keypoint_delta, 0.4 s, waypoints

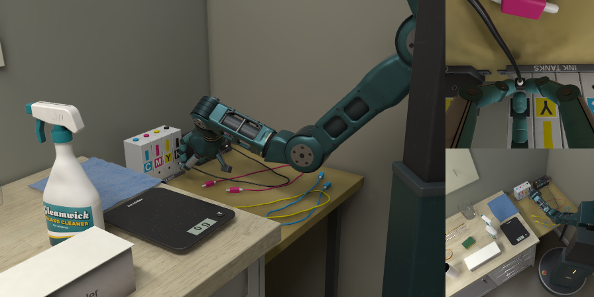R -122 555 1353, -56 68 47, -82 -37 -44, 9, tips 0 -14 152, 13 8 152, -8 5 150. Base. Camera 607, -1 36 93, 100 3 0

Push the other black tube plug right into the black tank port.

R495500504493497496508503504t500505498i495497498m500500500 B500500500
